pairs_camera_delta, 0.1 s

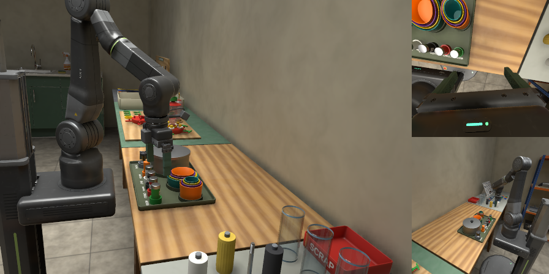R -144 83 937, -2 95 31, 53 27 -80, 110. Base. Camera 533, 6 -96 -28

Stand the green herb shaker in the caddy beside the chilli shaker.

position x=+4 y=+5 z=-17 rotation rx=-1.5 ry=-0.7 rz=+1.9 | base forward=+0 left=+0 turn_left=+0.0
